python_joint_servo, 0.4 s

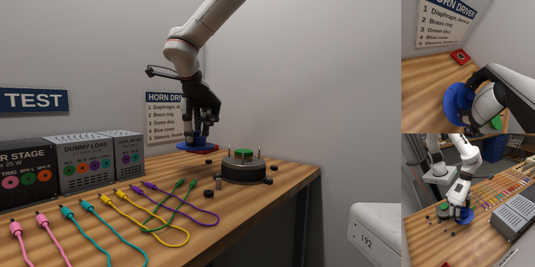R joints 38 24 97 -62 64 80, 469 -474 921, 0 0 -100, -34 -94 0, 61, tips 22 26 177, 34 108 178, 9 108 178, -14 58 81, -31 58 74. Torso joints 465. Base. Camera 422 260 1038, 4 -99 -14, -100 -4 0
arm.servo_j([0.665, 0.421, 1.697, -1.085, 1.124, 1.392])
arm.gripper.move(0.061)
arm.move_thumb(0.022, 0.026, 0.177)
arm.move_index(0.034, 0.108, 0.178)
arm.move_middle(0.009, 0.108, 0.178)
arm.move_ring(-0.014, 0.058, 0.081)
arm.move_little(-0.031, 0.058, 0.074)
torso.move(0.465)
base.move(0.000, 0.000, 0.000)

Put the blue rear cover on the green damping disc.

arm.servo_j([0.729, 0.228, 1.848, -1.080, 1.214, 1.366])
arm.gripper.move(0.046)
arm.move_thumb(0.024, 0.057, 0.170)
arm.move_index(0.032, 0.091, 0.175)
arm.move_middle(0.009, 0.092, 0.174)
arm.move_ring(-0.014, 0.060, 0.079)
arm.move_little(-0.031, 0.059, 0.073)
